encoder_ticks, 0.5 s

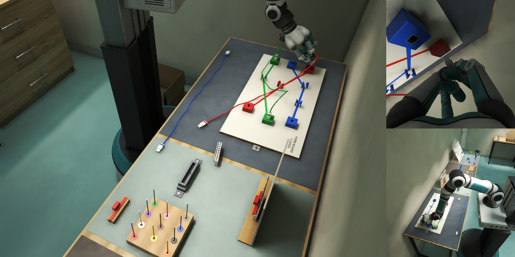R joints -14 57 109 29 -34 -9, 685 87 861, 72 -10 -68, 67 -11 73, 20, tips 0 29 98, 13 2 145, 6 -11 116, -5 -12 115, -10 -3 144. Torso joints 790. Base. Camera 511 -1080 1582, -19 65 -73, 96 28 -1
1887,2697,3284,2383,1662,1950,20,0,29,98,13,2,145,6,-11,116,-5,-12,115,-10,-3,144,790,0,0,2048

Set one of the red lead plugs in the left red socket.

1897,2671,3278,2446,1748,1979,25,0,28,100,-5,1,134,-9,-14,100,10,-14,98,6,0,134,790,0,0,2048
